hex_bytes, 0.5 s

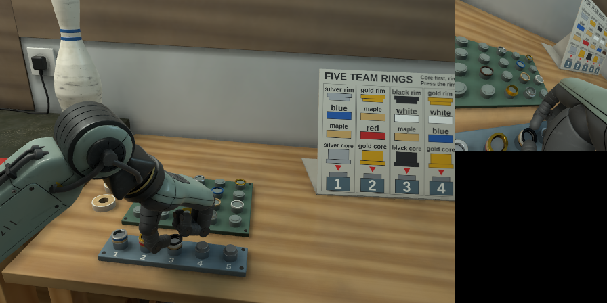R -70 379 444, -2 100 3, 73 0 69, 9, tips 22 35 130, 24 73 131, 8 54 78, -13 51 69. Camera 414, 2 42 91, 100 -4 0

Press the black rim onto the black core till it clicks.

8027FA841800800800FFF800800800800800800800800800800800800
